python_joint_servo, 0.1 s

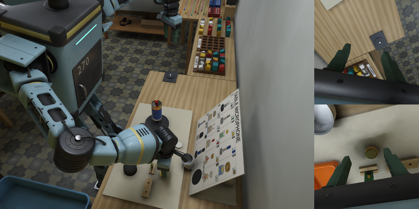R joints 86 40 -103 83 -101 65 -135, 501 -260 69, 3 0 -100, 4 -100 0, 65. L joints 119 62 -96 116 -79 95 -76, 398 305 366, 2 0 -100, -77 63 -1, 62. Torso joints 502. Base. Camera 582 -687 889, -18 68 -71, 97 24 -2
right.servo_j([1.502, 0.694, -1.796, 1.450, -1.770, 1.137, -2.350])
right.gripper.move(0.065)
left.servo_j([2.085, 1.088, -1.669, 2.023, -1.375, 1.663, -1.319])
left.gripper.move(0.062)
torso.move(0.502)
base.move(0.000, 0.000, 0.000)

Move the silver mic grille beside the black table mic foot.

right.servo_j([1.516, 0.678, -1.759, 1.463, -1.821, 1.062, -2.308])
right.gripper.move(0.080)
left.servo_j([2.084, 1.088, -1.670, 2.022, -1.376, 1.663, -1.321])
